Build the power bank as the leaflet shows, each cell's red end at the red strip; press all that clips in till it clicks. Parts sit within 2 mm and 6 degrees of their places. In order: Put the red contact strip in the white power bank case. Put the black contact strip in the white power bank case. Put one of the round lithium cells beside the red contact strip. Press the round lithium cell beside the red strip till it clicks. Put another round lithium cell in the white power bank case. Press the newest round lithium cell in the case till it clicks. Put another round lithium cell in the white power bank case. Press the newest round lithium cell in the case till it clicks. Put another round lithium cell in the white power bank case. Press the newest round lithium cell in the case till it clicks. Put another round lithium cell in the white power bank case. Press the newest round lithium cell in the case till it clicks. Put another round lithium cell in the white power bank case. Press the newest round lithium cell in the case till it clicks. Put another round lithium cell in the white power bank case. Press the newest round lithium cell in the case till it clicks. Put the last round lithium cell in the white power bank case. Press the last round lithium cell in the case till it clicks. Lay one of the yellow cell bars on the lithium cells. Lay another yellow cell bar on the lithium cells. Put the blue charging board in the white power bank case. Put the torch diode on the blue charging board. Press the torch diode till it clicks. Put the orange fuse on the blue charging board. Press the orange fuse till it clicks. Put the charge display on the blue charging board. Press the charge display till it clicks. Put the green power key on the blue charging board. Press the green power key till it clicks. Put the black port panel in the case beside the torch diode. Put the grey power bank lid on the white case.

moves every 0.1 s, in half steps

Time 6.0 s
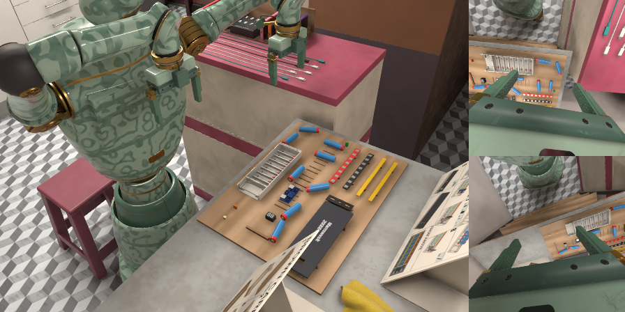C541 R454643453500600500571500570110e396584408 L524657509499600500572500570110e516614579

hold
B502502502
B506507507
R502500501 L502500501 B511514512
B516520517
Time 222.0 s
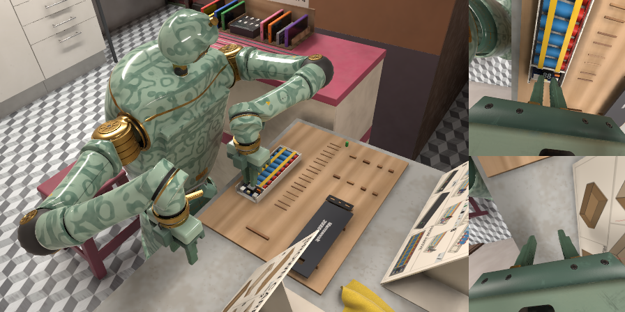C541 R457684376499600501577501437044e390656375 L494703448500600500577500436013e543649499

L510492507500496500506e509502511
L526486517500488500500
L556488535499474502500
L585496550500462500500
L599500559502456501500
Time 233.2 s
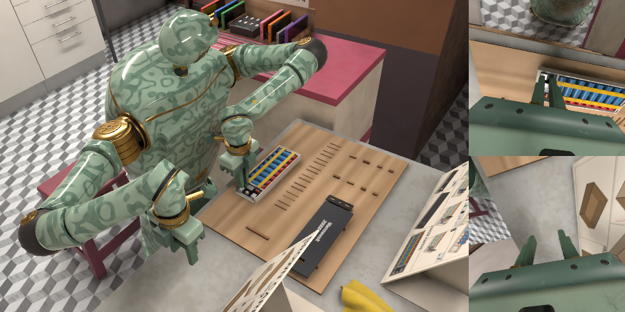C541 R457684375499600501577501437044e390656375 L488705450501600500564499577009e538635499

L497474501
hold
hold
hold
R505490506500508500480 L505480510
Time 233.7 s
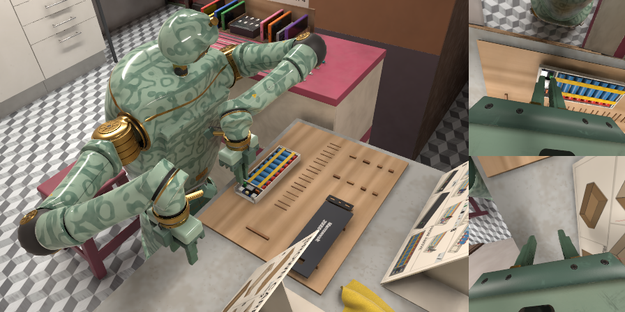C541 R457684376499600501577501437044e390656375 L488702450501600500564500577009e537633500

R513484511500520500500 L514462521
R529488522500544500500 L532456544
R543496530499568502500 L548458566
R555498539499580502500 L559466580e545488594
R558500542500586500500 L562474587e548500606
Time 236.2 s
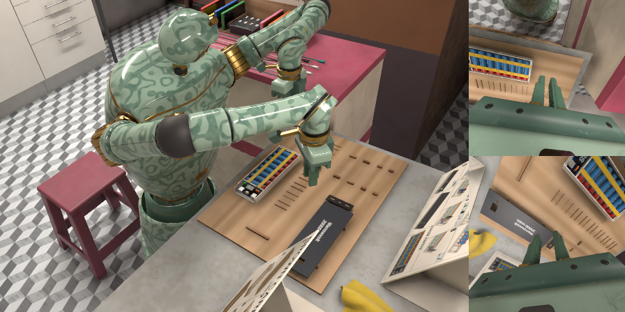C541 R532682426499600500486500599024e462627408 L525684500500600500564500577009e552633566

R559510540500588500500e557542545
R557520539501584498500e552548546
R550546535501572498500e545560535
R538570527501558498500e539566523
R522582516500534500500e522568505
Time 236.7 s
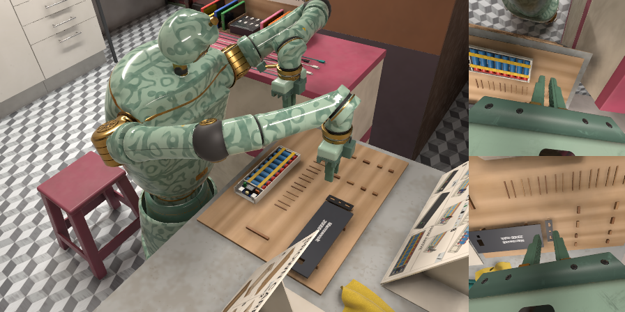C541 R546690436499600501552500585024e476641419 L525684500500600500564500577009e552633566

R509580505500514500500e509554492
R500558500
R498532499
R497512501
hold
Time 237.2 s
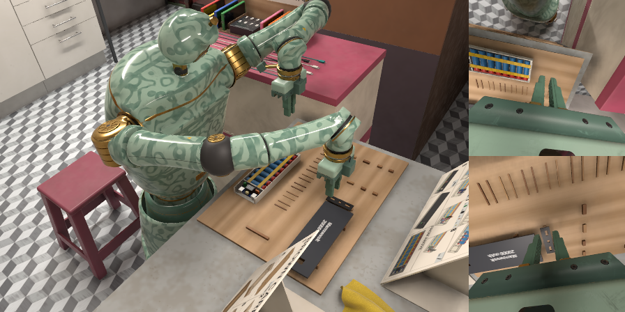C541 R548706437499600501561500579024e478650418 L525684500500600500564500577009e552633566

R500500500
hold
hold
R496504499499500497500
R495512496
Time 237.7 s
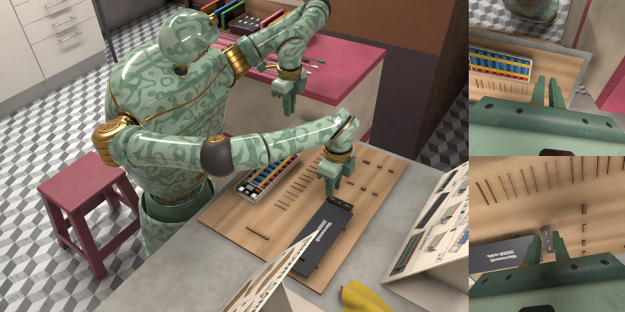C541 R548706437500600500561500579024e477650417 L525684500500600500564500577009e552633566

R495524496
R498532499
R500528500
R500516500
R498506499
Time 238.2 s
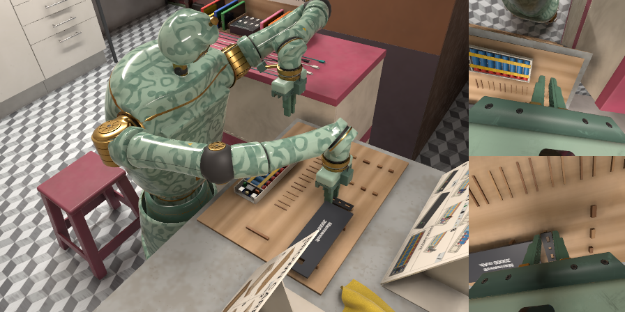C541 R547713436500600500561500579024e477654416 L525684500500600500564500577009e552633566

hold
hold
hold
R499498502500500500486
hold
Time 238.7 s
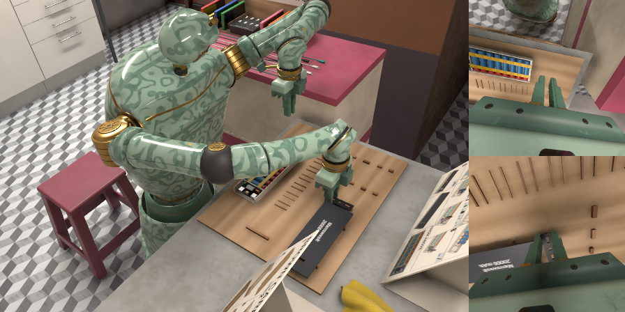C541 R547713436500600500561500579020e477654416 L525684500500600500564500577009e552633566

hold
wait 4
Le490482505
Le480464510
Le477460507
L499498502e475460511
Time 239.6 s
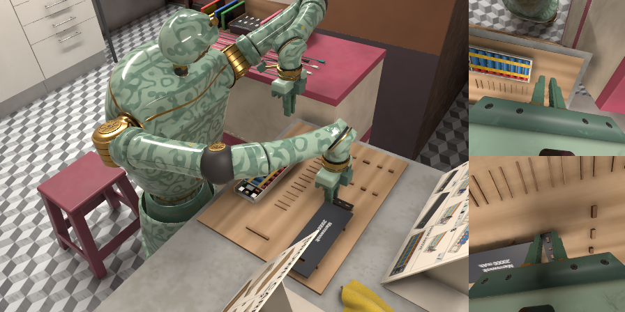C541 R547713436500600500561500579020e477654416 L525684500500600500564500577009e548627568

Le477464507
L500498500
hold
hold
hold
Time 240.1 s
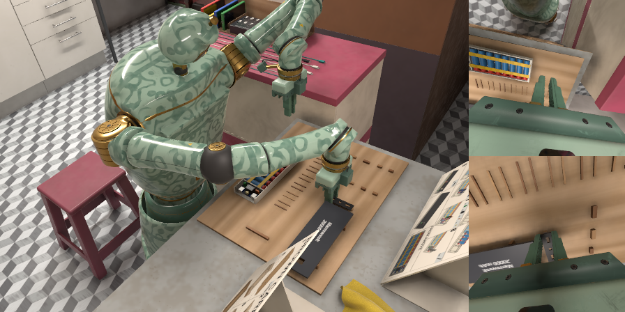C541 R547713436500600500561500579020e477654416 L525684500500600500565500576009e545622569

R498482499 L497498501500500500523
R498462499
R499434502
R499412502
R499402502 L500498500501504498500
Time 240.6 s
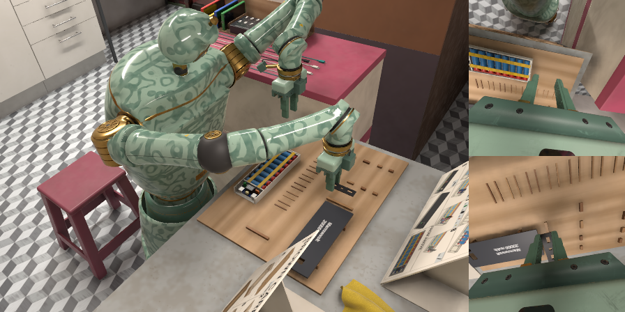C541 R547697436500600500561500579020e477647417 L525684500500600500565500576032e545622569

R497400501 L501496496503510497500e506504487
R495400503496490501500 L501490490506524494500e513508473
R494402505492474504500 L502486486509542490500e515508459
R490402505490450505500 L504480480511554487500e509496452
R486408506484428505500 L505478477510562482500e501486452
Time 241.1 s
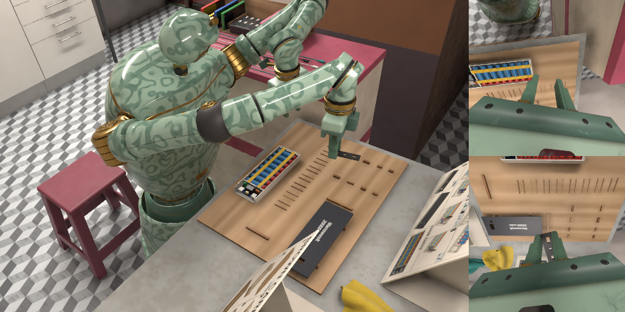C541 R546670437499600495536506593020e477634428 L526680496511599506587488548032e548623560

R484432505479416506500 L507476473509566480500e499488458
R484462503478414503500 L507476473507564479500e499492464
R486484504479412500500 L507476471505564478500e501498469
R486494504480412496500 L506474468501566477500
R487500508481412494500 L506474468497566478500
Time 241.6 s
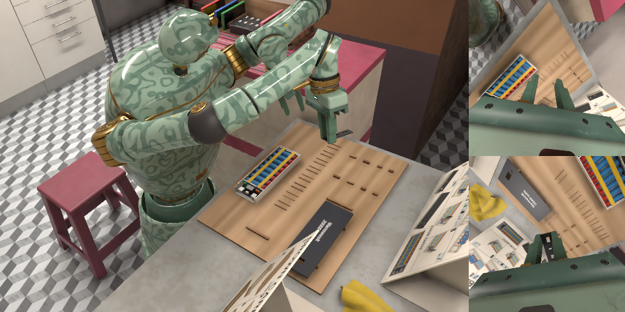C541 R542662438512597478456525586020e474631423 L528673488532595495594467487032e548621551

R490500512484412491500e492546441 L505476466497564478500e508512494
R492498512487414488500e497562444 L505476466494564479500
R493498510488414486500e495568450 L501474465490566480500
R491498516488412484500e493572456 L501474465486566483500
R490498520493412483500e498582468 L499476464486564485500
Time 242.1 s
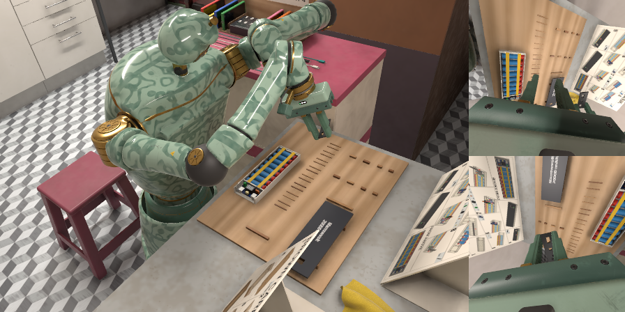C541 R540661442541590489412543522020e471647408 L529666478537586464562449440032e553630551

R490498520497412482500 L499474464483564486500
R488498519500412481500 L497472463481566488500
R486496523504414480500e495578494 L494474465478566491500
R484496524505412483500e497566503 L492474466477566493500
R479496525509412484500e504556514 L492472466477566495500
